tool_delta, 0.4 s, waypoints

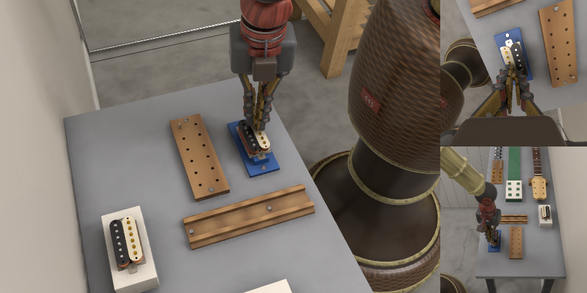R 60 578 499, 1 100 0, -100 1 -5, 3. Camera 644, 0 80 60, 100 0 0

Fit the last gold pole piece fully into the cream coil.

R500499506500500500497
